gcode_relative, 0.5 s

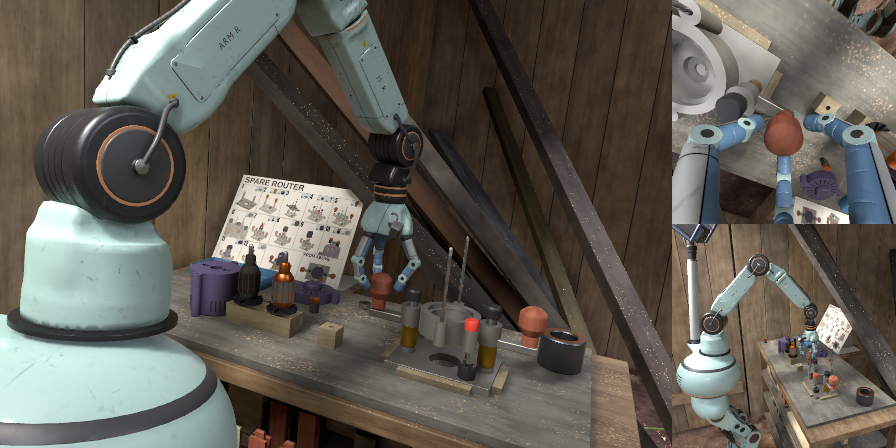R 399 -282 150, 0 0 -100, 30 95 0, 52, tips 0 -34 146, 29 17 146, -29 17 146. Base. Camera -543 -317 422, 97 13 -18, 15 -98 9

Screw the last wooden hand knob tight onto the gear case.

G91 G1 X0.0 Y0.0 Z0.0 A-0.3 B0.0 C53.0 S51.6
